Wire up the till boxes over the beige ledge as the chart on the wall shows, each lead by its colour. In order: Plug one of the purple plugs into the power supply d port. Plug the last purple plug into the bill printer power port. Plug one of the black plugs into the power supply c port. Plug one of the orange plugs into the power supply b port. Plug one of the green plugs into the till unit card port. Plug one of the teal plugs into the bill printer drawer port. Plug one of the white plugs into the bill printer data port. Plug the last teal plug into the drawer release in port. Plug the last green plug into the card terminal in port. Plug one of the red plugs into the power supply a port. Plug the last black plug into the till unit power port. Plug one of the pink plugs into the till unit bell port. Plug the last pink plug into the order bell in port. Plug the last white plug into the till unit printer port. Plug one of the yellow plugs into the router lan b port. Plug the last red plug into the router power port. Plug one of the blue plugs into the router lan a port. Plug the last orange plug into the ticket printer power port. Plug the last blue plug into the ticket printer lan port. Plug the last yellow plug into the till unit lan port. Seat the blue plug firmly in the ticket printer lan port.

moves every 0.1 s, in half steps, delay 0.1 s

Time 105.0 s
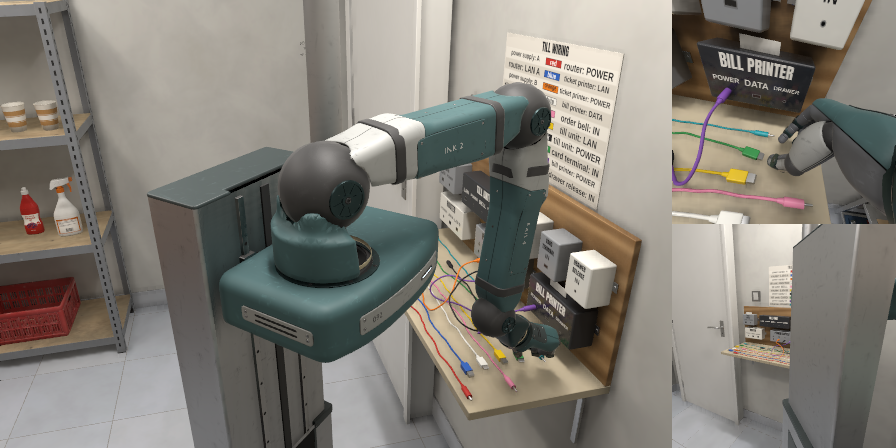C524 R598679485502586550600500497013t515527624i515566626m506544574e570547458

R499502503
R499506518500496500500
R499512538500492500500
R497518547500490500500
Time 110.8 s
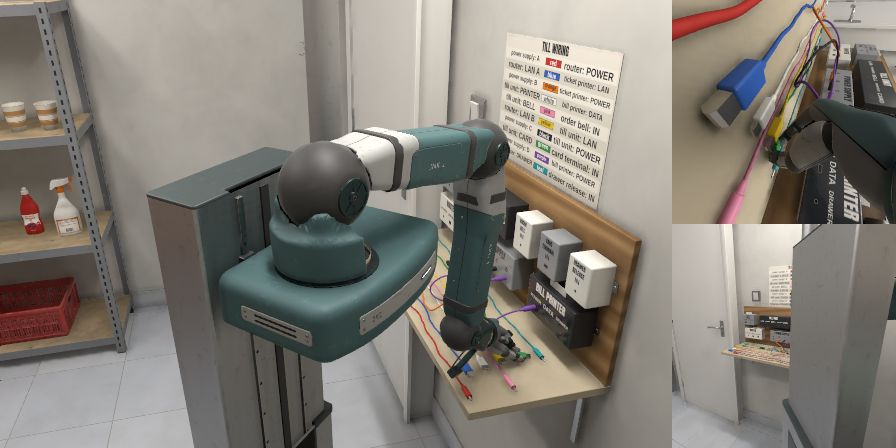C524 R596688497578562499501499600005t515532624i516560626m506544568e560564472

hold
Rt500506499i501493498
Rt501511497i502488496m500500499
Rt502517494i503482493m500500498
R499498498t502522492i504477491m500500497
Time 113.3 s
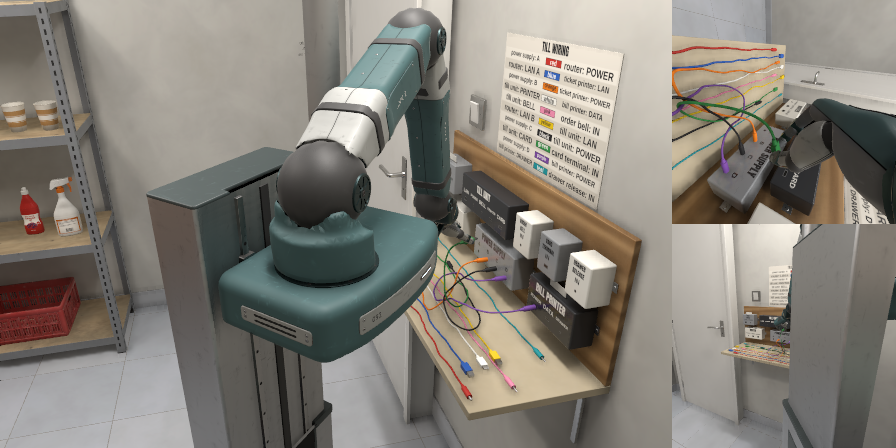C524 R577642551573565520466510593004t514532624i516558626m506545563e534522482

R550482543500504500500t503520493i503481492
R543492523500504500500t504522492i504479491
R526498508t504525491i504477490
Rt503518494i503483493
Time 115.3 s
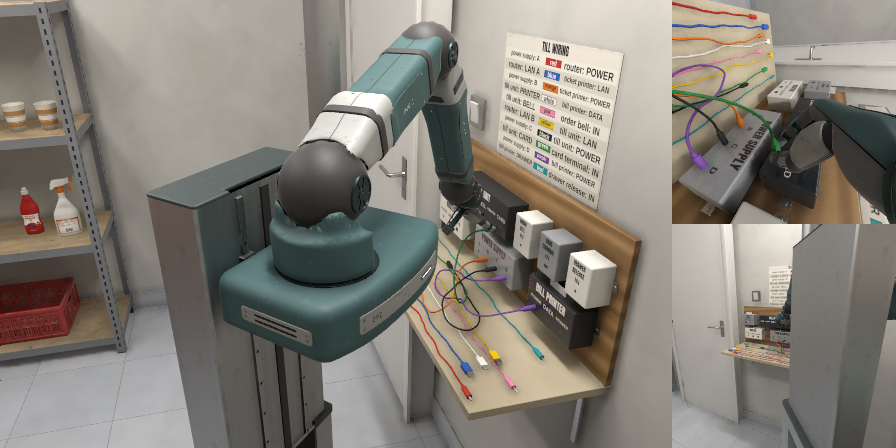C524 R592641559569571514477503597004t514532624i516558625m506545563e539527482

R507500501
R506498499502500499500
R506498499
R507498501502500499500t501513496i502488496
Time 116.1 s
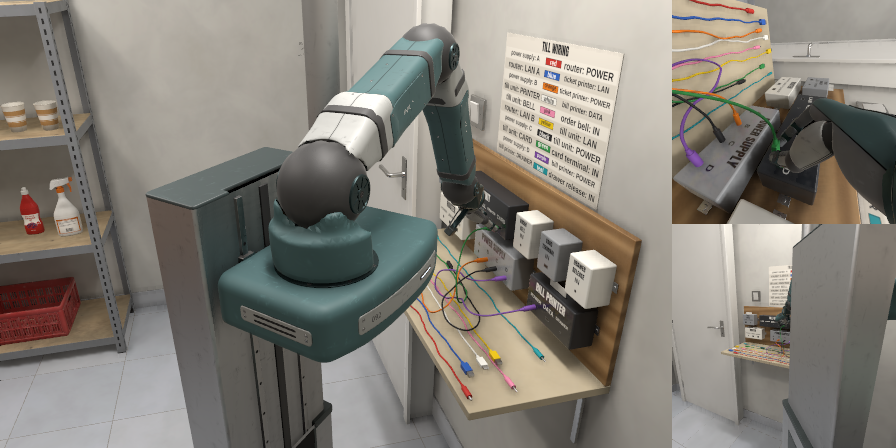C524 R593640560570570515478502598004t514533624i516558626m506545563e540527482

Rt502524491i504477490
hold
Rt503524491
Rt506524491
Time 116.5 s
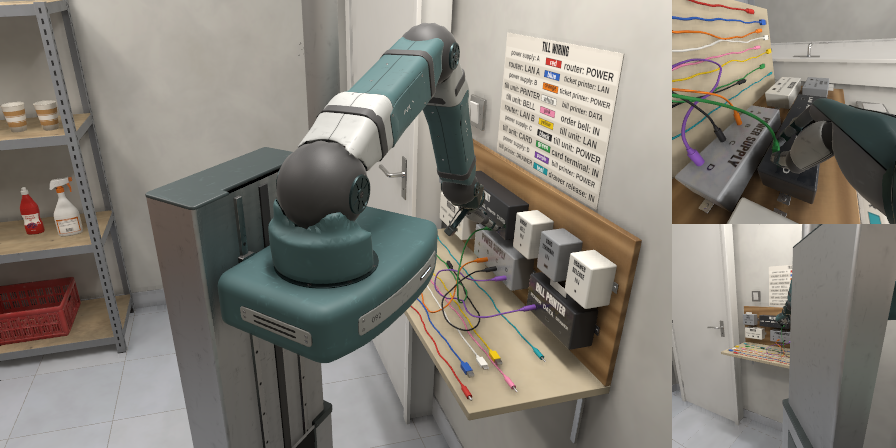C524 R593640559570570514478502598003t512533624i516557626m506545563e540527482

hold
hold
hold
hold
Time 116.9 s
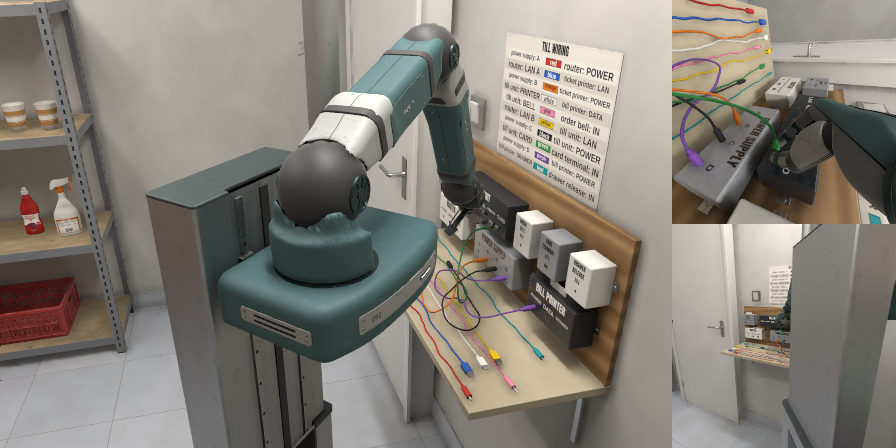C524 R593640560570570514478502598003t513533624i516557625m506545563e540527482

R506500499503502501500t505528488i505475488
R509500500503504503500t505529487i505474487
R509502500503504503500
R512502501t505529488i505473487
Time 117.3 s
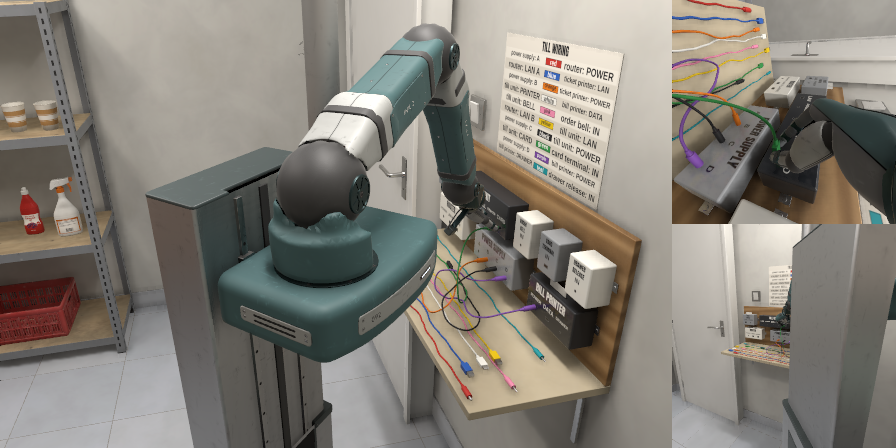C524 R593640559570570514480500598003t514533624i516557626m506545563e540528482

R514502502
R516502502
R519502503
R519502504
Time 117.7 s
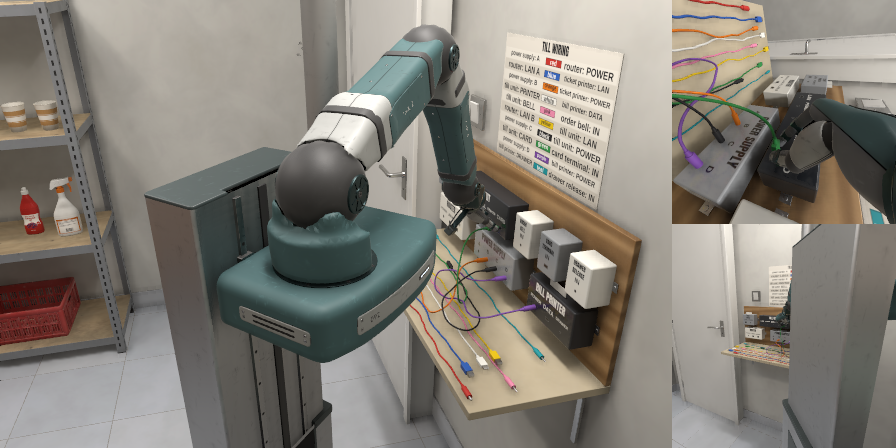C524 R594640560570570514480500598003t515533624i516557625m506545563e540528482

hold
hold
hold
R518504501499500498500
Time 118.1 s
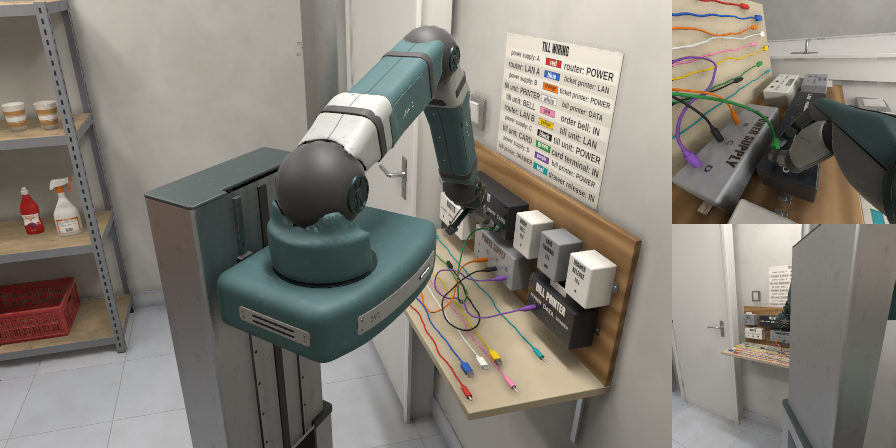C524 R594640560570571514480500598003t516533624i516557625m506545563e540528482

R521504502t501529488
R521506502t502528488i505472486
R523506503502502499500
hold
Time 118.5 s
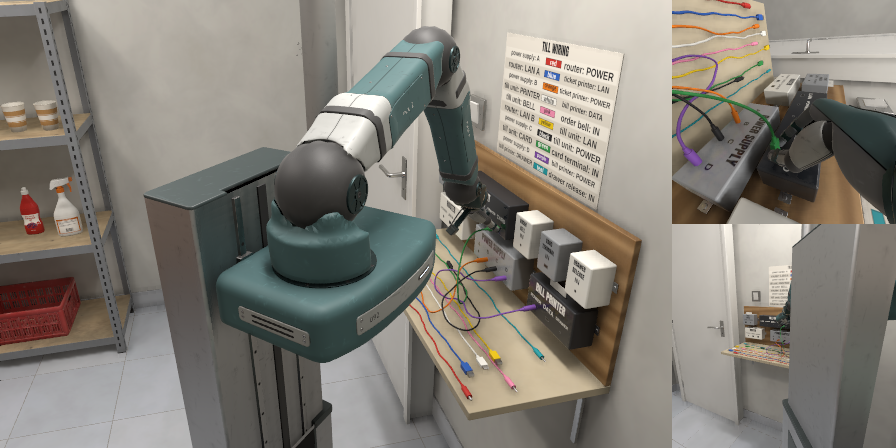C524 R595640560570570514480501598003t518534624i516558625m506545563e541529482

hold
hold
R504502500500500500500
R495500498
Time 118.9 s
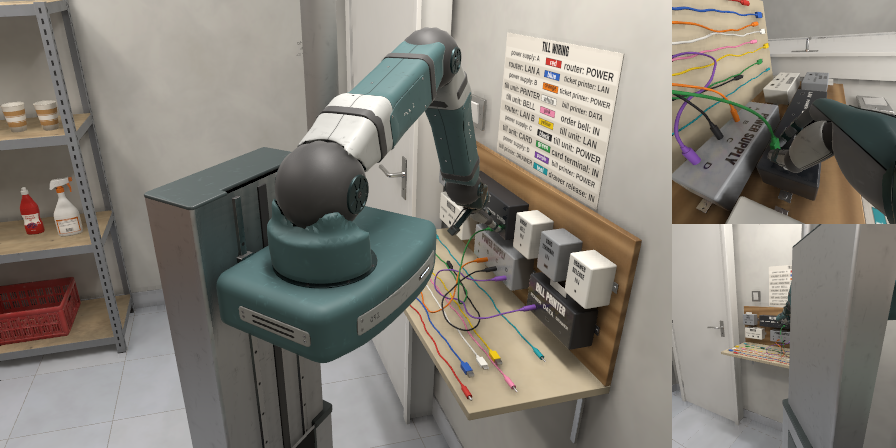C524 R596640560570570514480500598003t517533624i516558626m506545563e541529482

R495500498
R496500500500500500500
Rt502522492i504478491
Rt502518494i503483493
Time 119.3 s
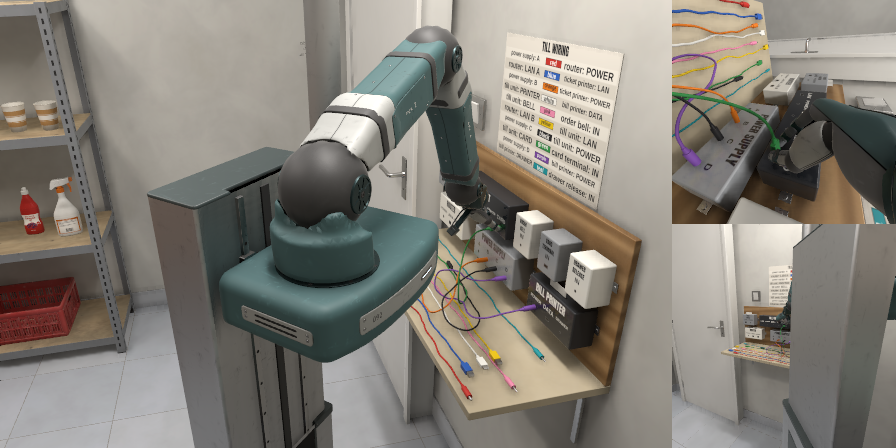C524 R595640560570570514480500598003t516533624i516558625m506545563e540528482

R497500499t502514496i503486495
Rt501505499i501495499
Rt500499500i499501500
Rt500498500i499503500
Rt500496499i499505499
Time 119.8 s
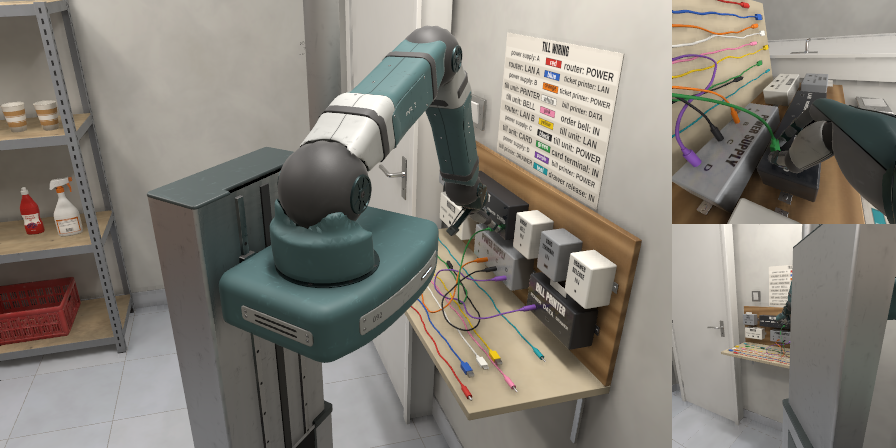C524 R595640560570570514480500598006t516531625i516559626m506545563e540528482

R499500498t500491499i499511499m500498503
Ri499509500m500499503
R504498498t500496500i500505500m500499508
R502498499t500500501m500500505
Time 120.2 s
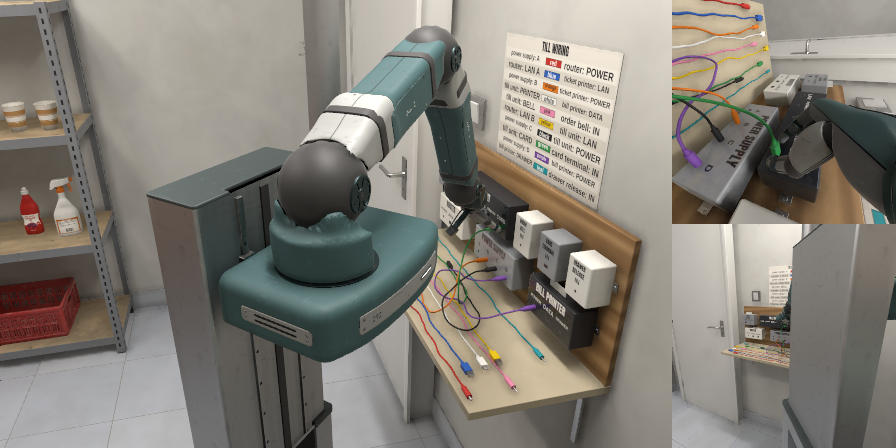C524 R595640560570570514480500598017t515524624i515568625m506544565e540528482

Rt500502501
R497498499m500500502
R485486496t500501500m500500502
R471474489502500504500m500500502
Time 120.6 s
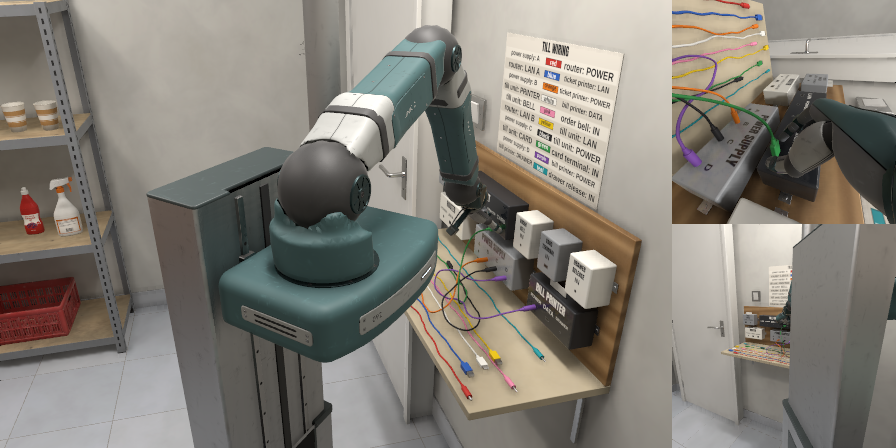C524 R595640560570570514480500598017t515524625i515569625m507543571e540527481

R462466473507506510500m500500502
R458468460514512516500m500500502
R464476453516518521500m500500502
R468484453517520523500
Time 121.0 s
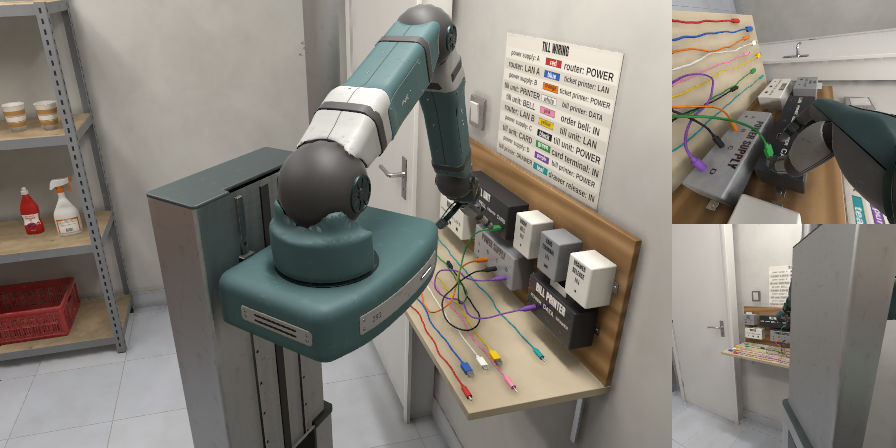C524 R587634555565574516484493599017t515524625i515569625m507543573e537519479

R470488452517520523500
R470492452517520523500
R469494450517520523500
R469496450517520523500
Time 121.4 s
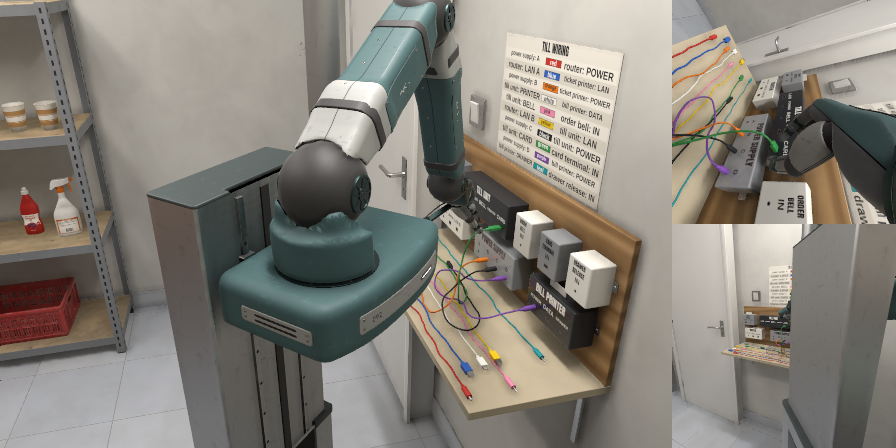C524 R580632544554583517501479598017t515524625i515569625m507543574e535512475

R468500448517520523500
R467502449517520523500
R467508449517518523500
R467514449517518523500
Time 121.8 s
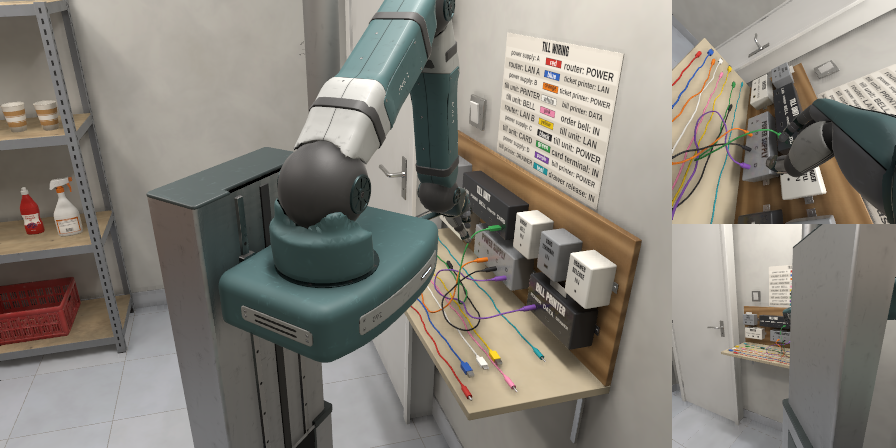C524 R572631534541589521520469593017t515524625i515569625m507543574e535508473

R468526448517520523500
R468540448517520523500
R467558451517518523500
R468574453516516521500
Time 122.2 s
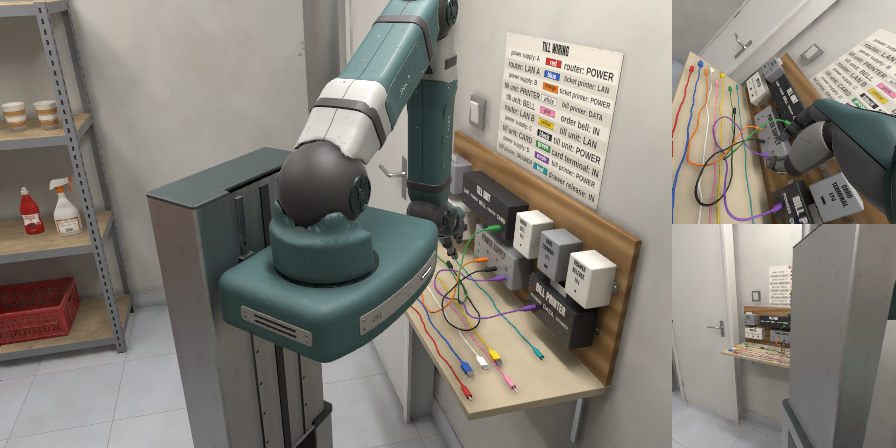C524 R564638521527592529541462583017t515524625i515569625m507543574e538514476

R471584458515516520500
R474588461514514518500
R476588467513512514500
R478578470510510513500
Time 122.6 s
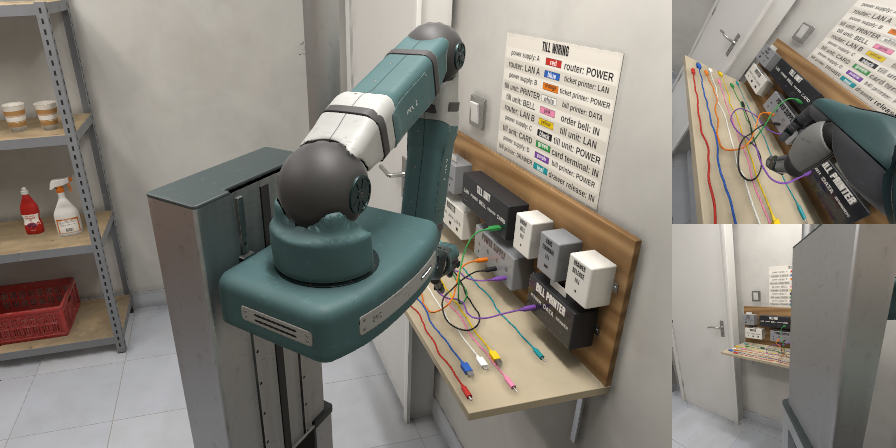C524 R558654514518592536554460574017t515524625i515569625m507543574e542530481

R487546482506506508500
R495516493
R499502498
hold
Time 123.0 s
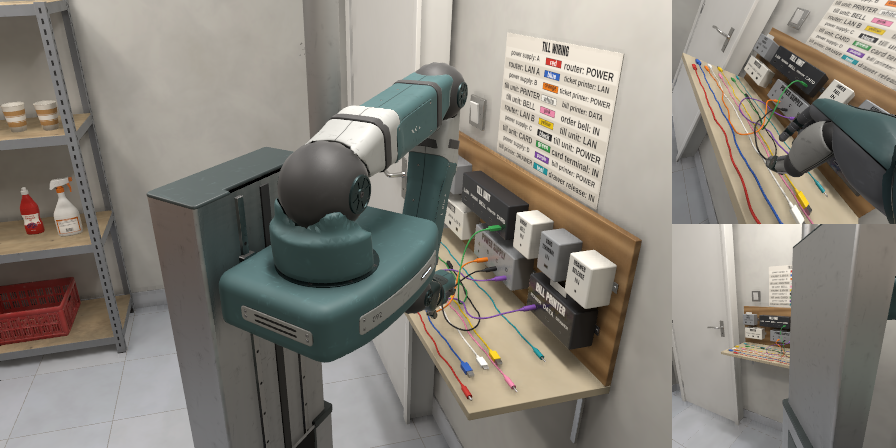C524 R555665510515591540560460569017t515524625i515569625m507543574e544543484

hold
Rt500496500i500505501
Rt499485502i499517502
Rt500473500i500529500
Rt500470498i500529497
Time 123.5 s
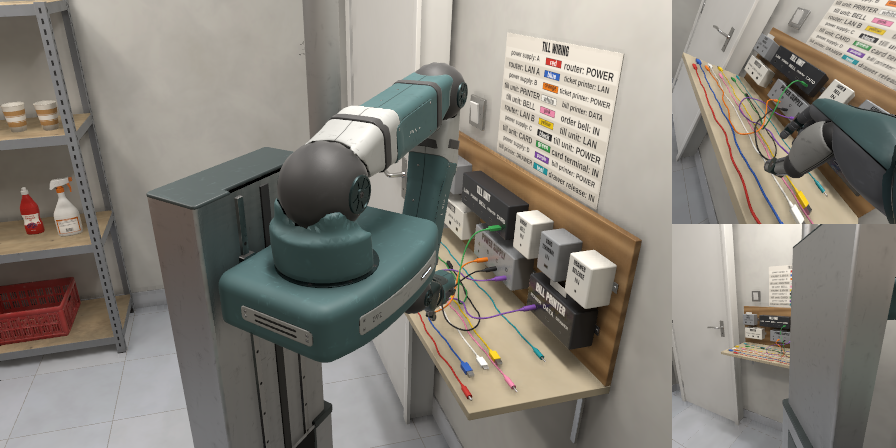C524 R555665510515591539560460569032t515515626i515581627m507543574e544543484

Rt501478497i501519497
hold
Rt500495499
hold
hold
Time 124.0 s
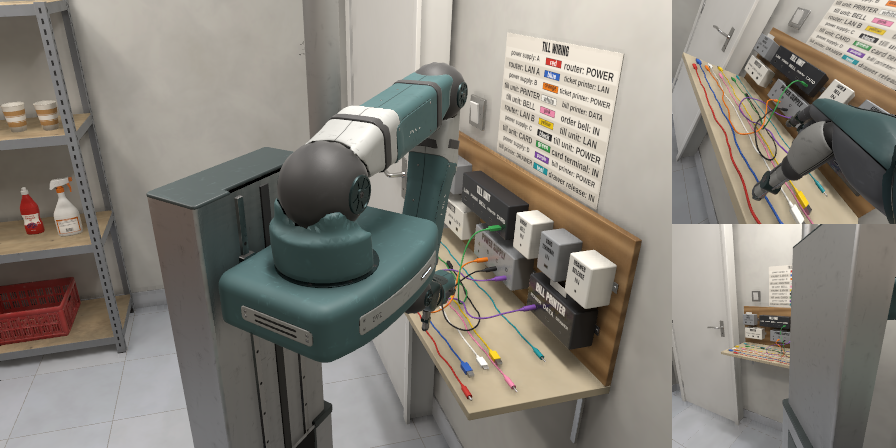C524 R555665510515591539560460569071t515488623i515604624m507543574e544543484

B500500491
B500500475
B500500457
R503500497 B500500444
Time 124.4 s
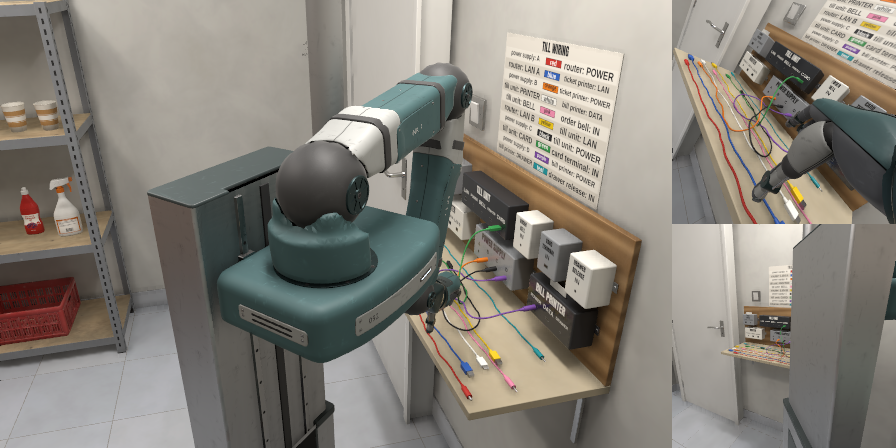C524 R561665505517591538565460565071t515487623i516603624m507543574e548543480

B500500436
B500500433
B500500435
B500500443
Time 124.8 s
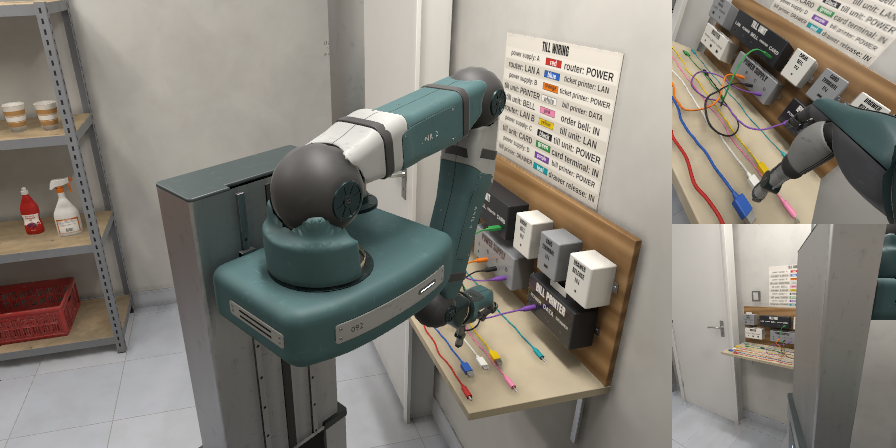C524 R574665491524591535575460553071t515487623i516603624m507543574e556543470

B500500456
B500500472
R498500501 B499500489
R499500503 B490500499
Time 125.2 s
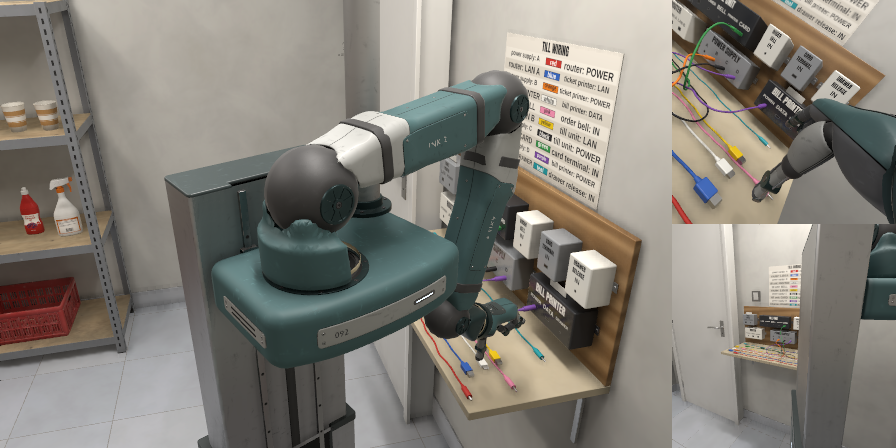C524 R581665480527591532581460544071t515487623i516603624m507543574e562543460

B476500502
B461500501
R495498504 B450500501
B444500501
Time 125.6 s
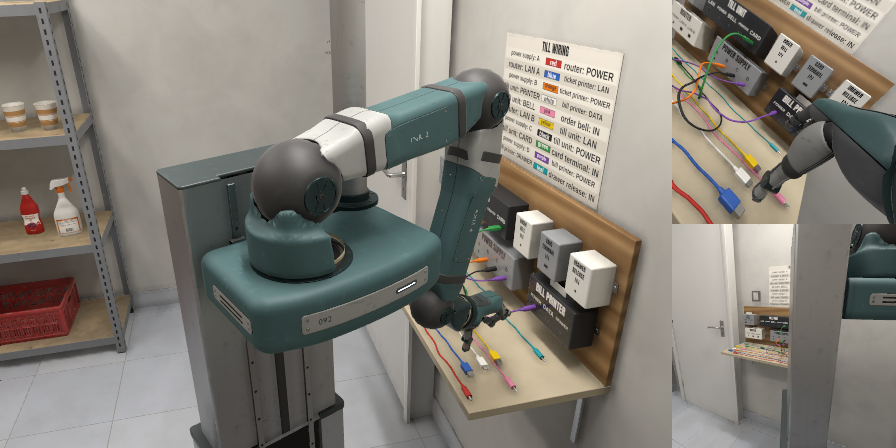C524 R574665490527591532580460544071t515487623i516603624m507543574e556543468

B444500500
B449500500
B460500500
R501500497 B473500500
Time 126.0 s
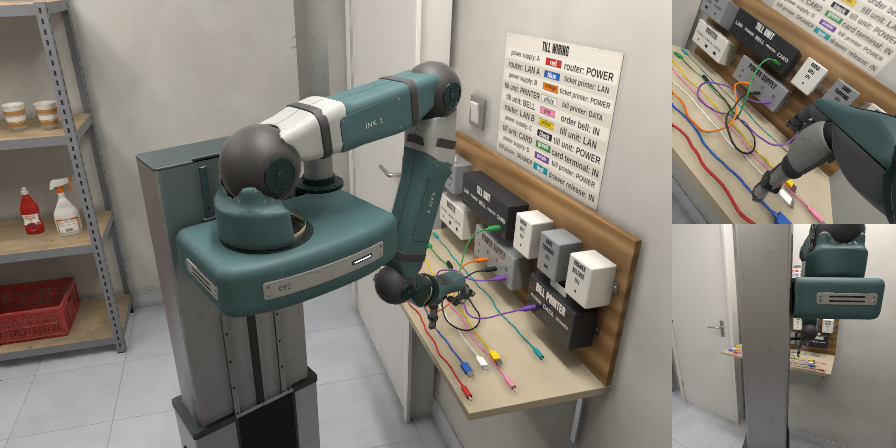C524 R560665509527591532580460544071t515487623i516603624m507543574e543543487

hold
hold
hold
hold
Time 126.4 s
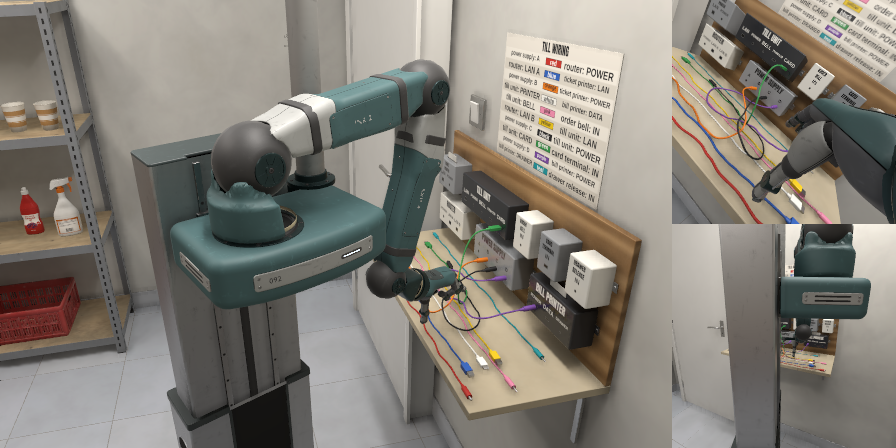C524 R558665513527591532580460544071t515487623i516603624m507543574e539543492

hold
hold
hold
hold
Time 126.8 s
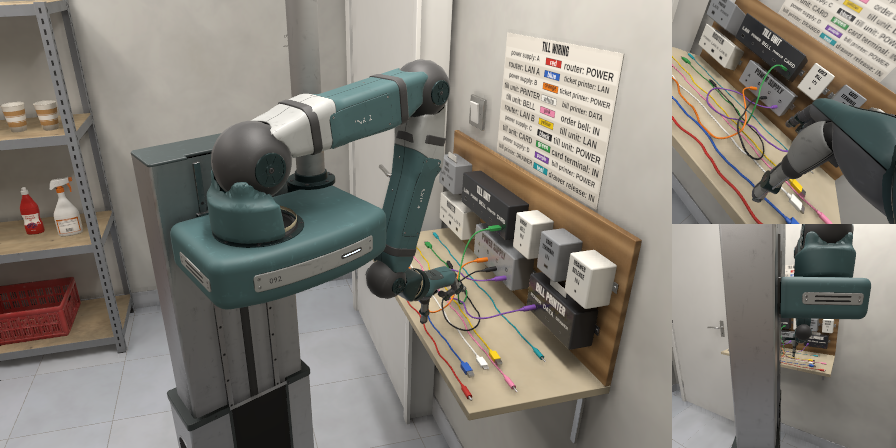C524 R558665513527591532580460544071t515487623i516603624m507543574e539543492

hold
hold
R512504492509510505500t500514502i500487501
R522508486518520512500
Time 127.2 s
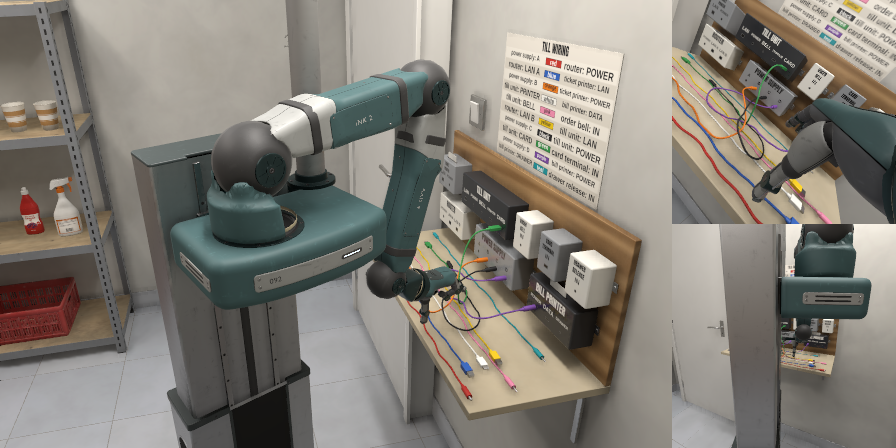C524 R558665513527591532581460544070t515488623i516603625m507543574e539543492

R528512483524524514500t500513501i500488498
R528512483523524512500t500507500i500490489
R527510482523522512500i500488482
R527510482525522511500t500501497i501490485
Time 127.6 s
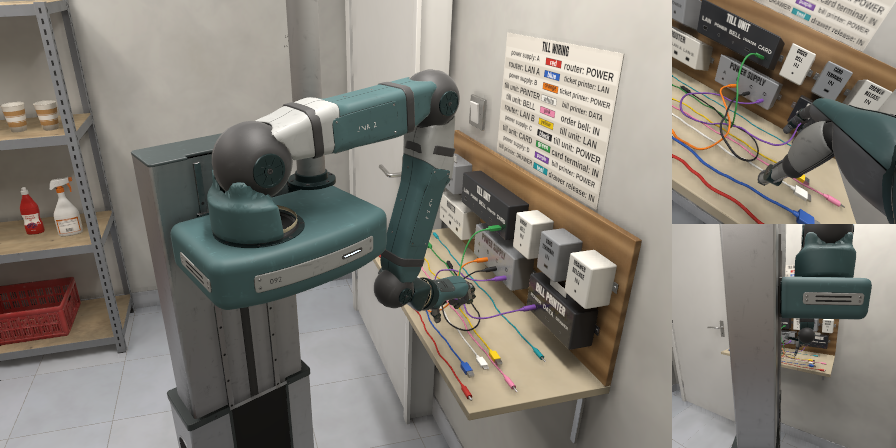C524 R565668509525586544591464520043t515504625i516581615m507543574e543547488

R528510483525522511500t500505493i501491492
R529512483525522511500t500510485i501492498
R529512481525522511500t500510484i500495500
R527510482525522511500t500509488i500497500
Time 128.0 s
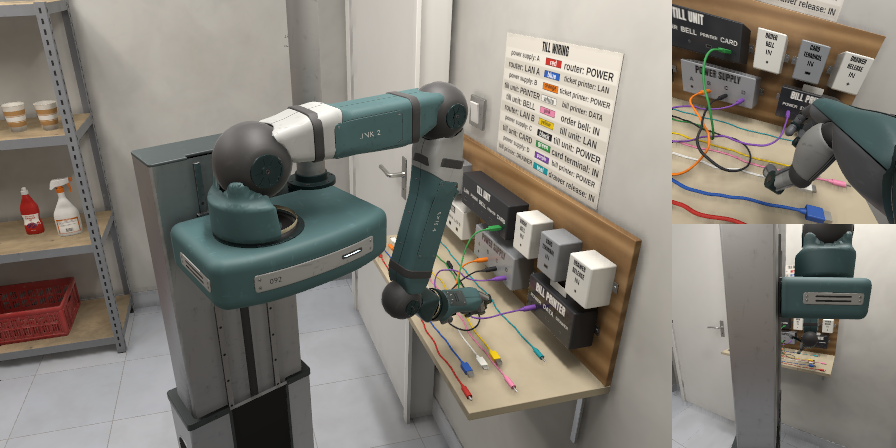C524 R571670506526579556595470498028t516514612i517571607m507543574e546552483

R527510482526522510500t501509494
R529510483526522510500t500501500i501497499
R529512483526520510500t501506499i502491497m500500498
R529512481526520510500t501503500i500500501m500500501
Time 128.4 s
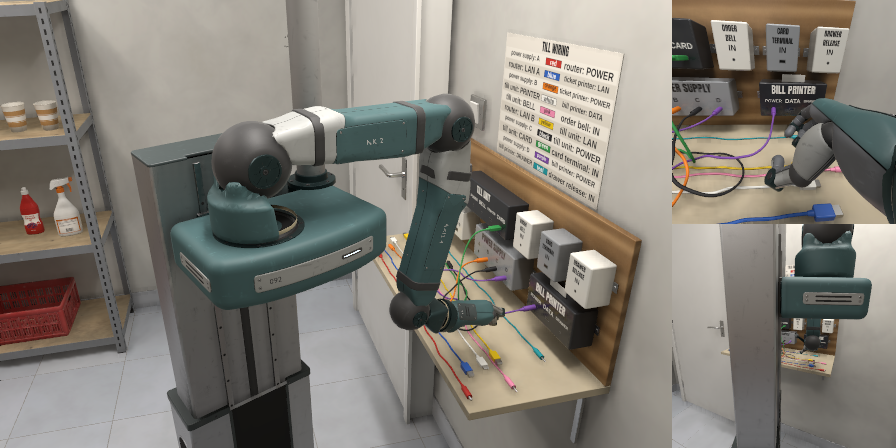C524 R576672504529570565596479480021t516520607i517568607m507543574e548555480

R529512481526520510500i499503501
R529514483526520510500t500502500
R532514484526520508500
R536518482527520508500
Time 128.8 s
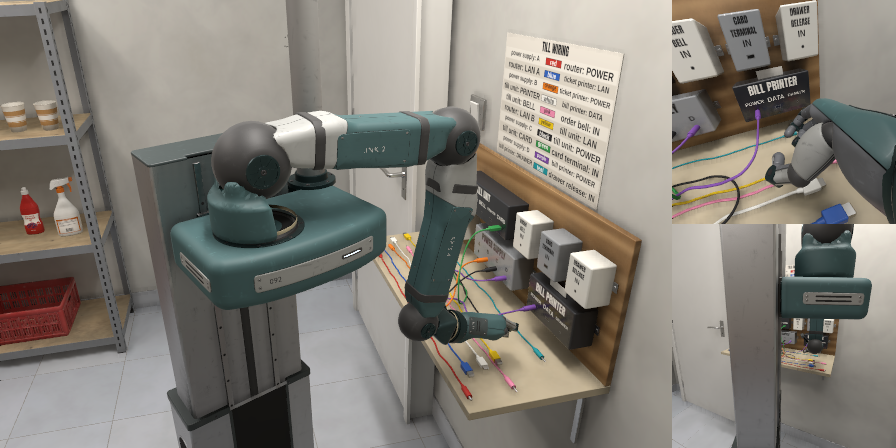C524 R583674501534559573593493463017t517524607i517569607m507543575e549560477

R543522483527520508500
R547528488526518508500
R550536495518512505500
R550538500508508503500
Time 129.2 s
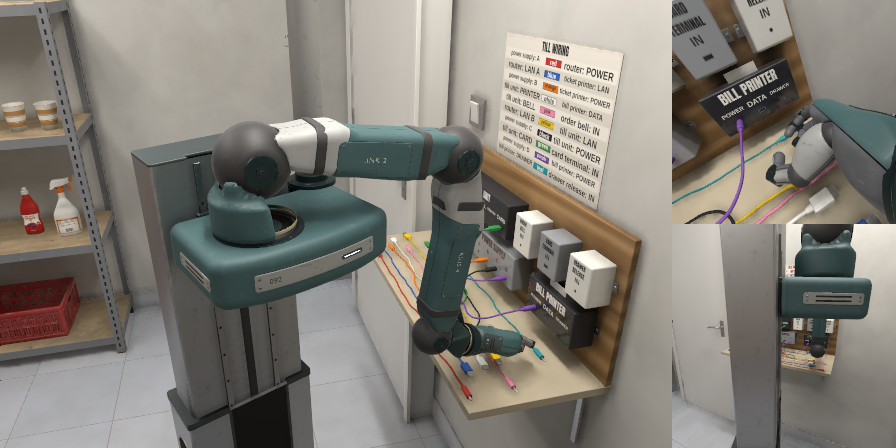C524 R592679499541546579587506451017t517525607i517569607m507543575e550567473

R530524500
R510508498
R501500497
hold
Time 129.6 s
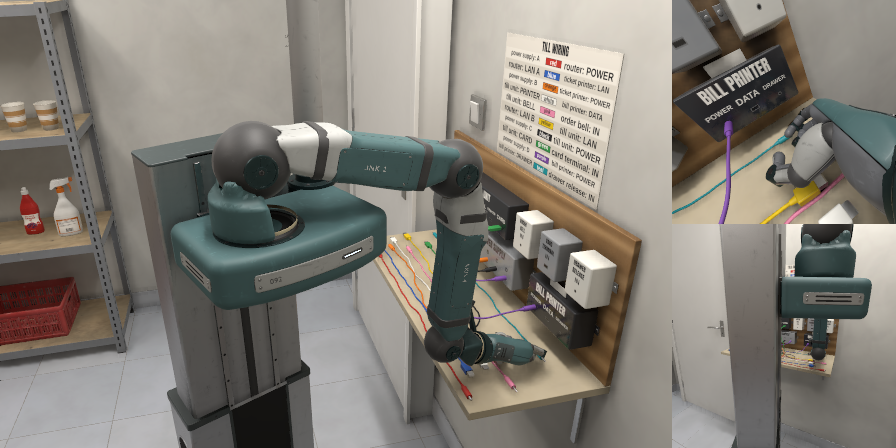C524 R598683499542545579586508449017t517525607i517569607m507543575e550572472

hold
hold
Ri504492503m499497505
Ri504487493
Ri503487493m499497505
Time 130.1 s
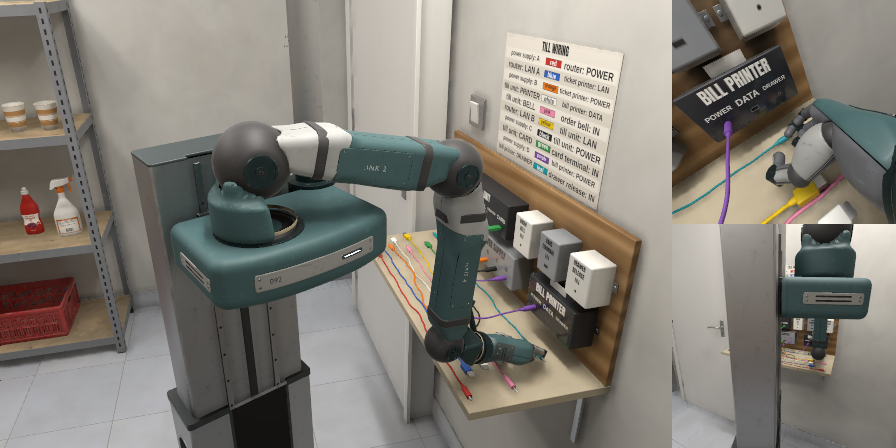C524 R598683499543545579586508449014t517525607i519565609m506541578e550572471

Ri501487491m500498505
Ri500489491m500498505
Ri500490490m500498505
Ri499491489m500498506
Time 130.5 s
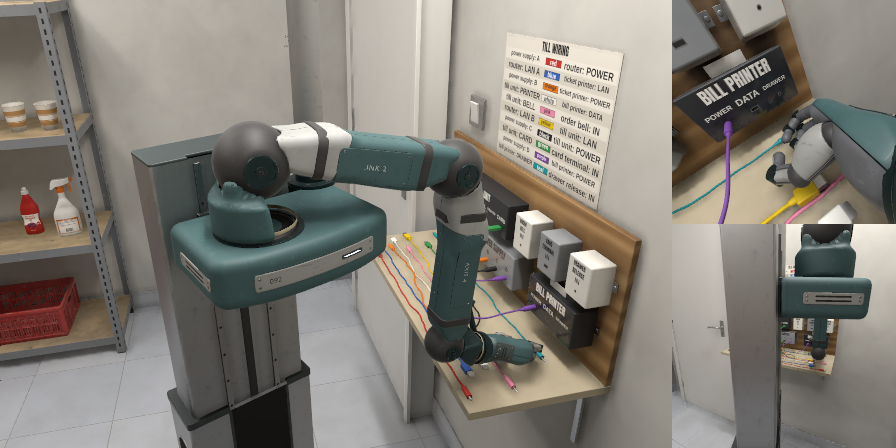C524 R598683499542545579586508449005t517525607i521550598m506539583e550572471

Ri499492489m500499506
Ri499494489m500499506
Ri499495488m500500506
Ri499496488m500500506
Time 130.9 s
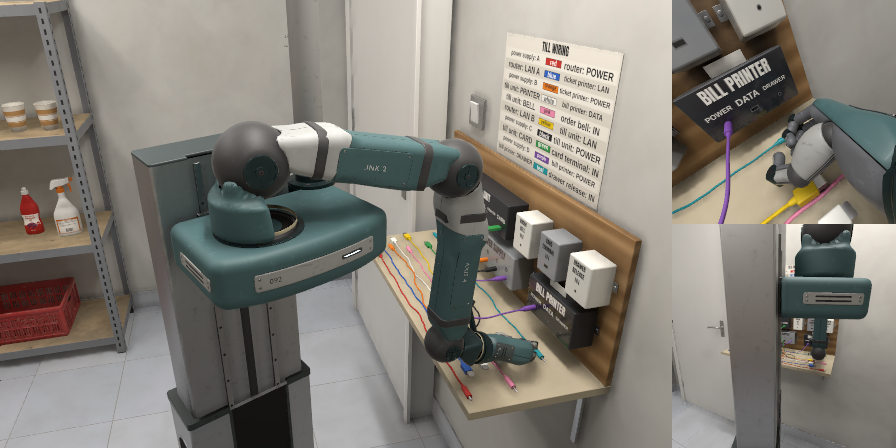C524 R598683499542545579586508449000t517525607i520540584m506537591e550572472

Ri500498490m500500506
R503500501i500500492m500500506
R519504513i500502495m500500506
R536506526500498500500i500503496m500501506
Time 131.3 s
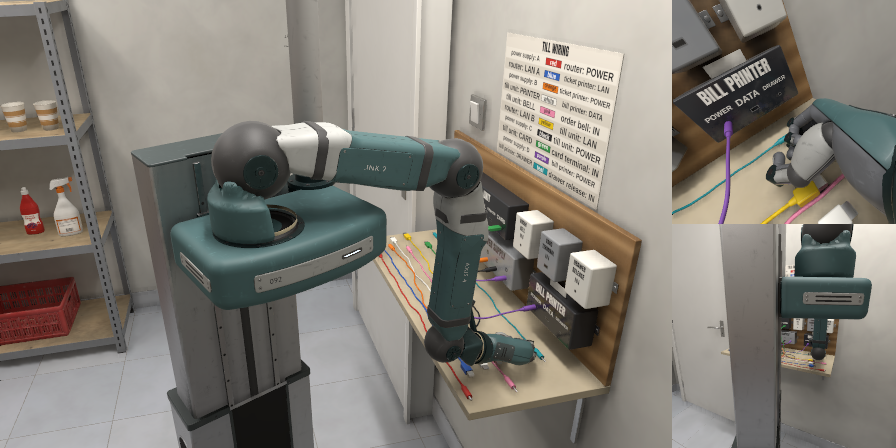C524 R598683499542545579586508449000t517525607i520536570m506537599e550572472

R540508530500498500500i501503496
R538508527500498500500i501503497
R532504519i501503498
R526502508i500502499
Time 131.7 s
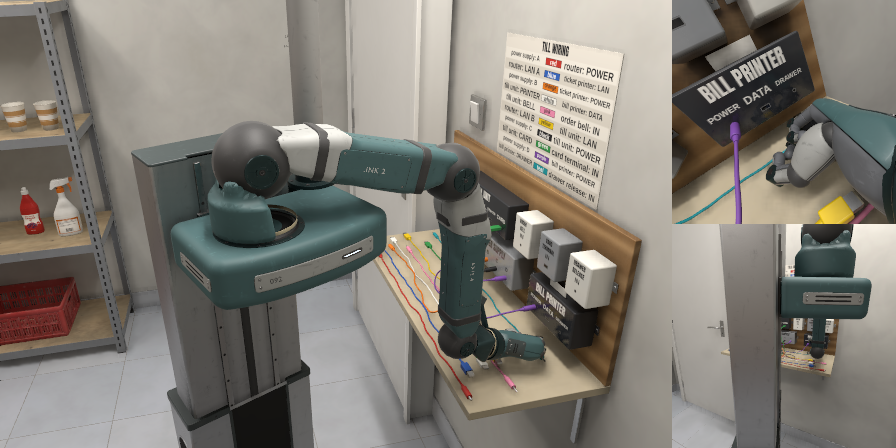C524 R606685505541545580587508451000t517525607i520540565m506538605e549575473

R517504503
R512508501
R512508501
R512506501
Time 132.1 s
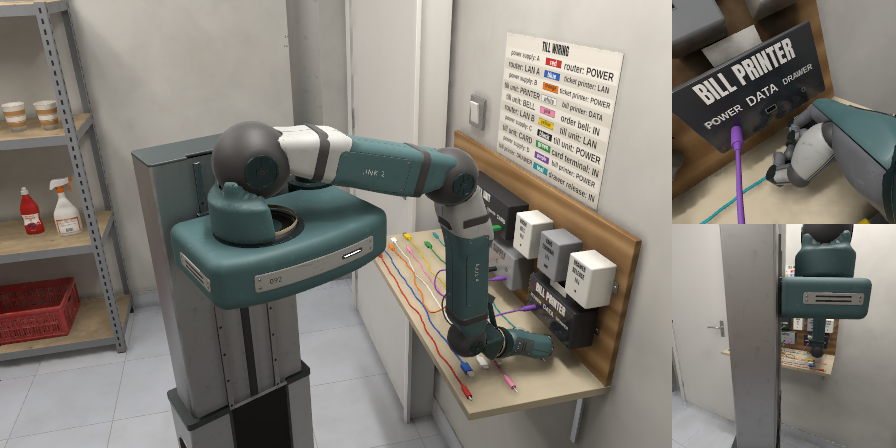C524 R610686507541545579587508451000t517525607i520542564m506538605e549576473

R512504501
R509504500
R507506501
R504506500
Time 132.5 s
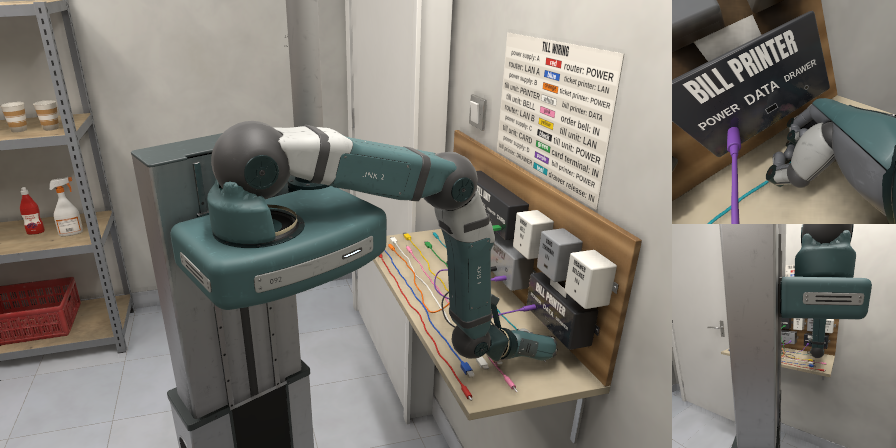C524 R613688508541545579586508450000t517525607i520542564m506538605e548579472

R495504498
R483500497
R472500497500498500500
R464500498m499500500
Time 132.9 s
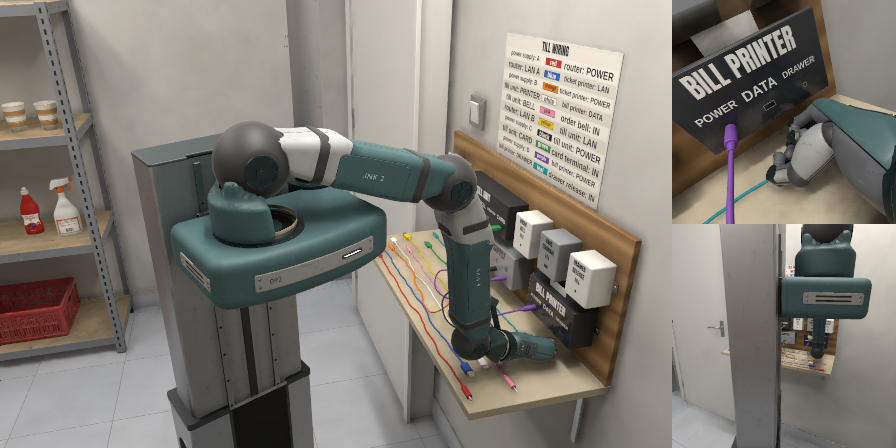C524 R612688507541545579587508451000t517525607i520542564m506538605e548579472

R462500497500498500500
R462500497500498500500
R466500498
R473500499500498500500m501500500
